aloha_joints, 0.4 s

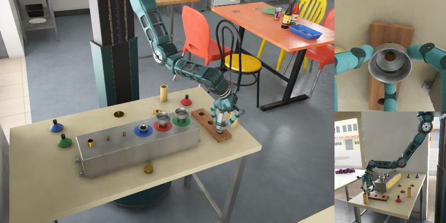R joints -1 29 67 32 -71 125, 585 67 67, 0 0 -100, -61 -79 0, 52, tips 0 -34 152, 29 17 152, -30 18 152. Torso joints 752. Base. Camera 1113 -775 831, -58 56 -59, 68 74 3
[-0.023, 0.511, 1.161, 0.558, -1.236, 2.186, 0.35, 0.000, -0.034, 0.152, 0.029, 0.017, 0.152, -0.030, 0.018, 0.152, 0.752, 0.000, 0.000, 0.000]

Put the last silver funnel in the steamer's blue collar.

[0.049, 0.505, 1.350, 0.550, -1.412, 2.254, 0.26, 0.000, -0.022, 0.148, 0.014, 0.008, 0.146, -0.015, 0.009, 0.146, 0.753, 0.000, 0.000, 0.000]
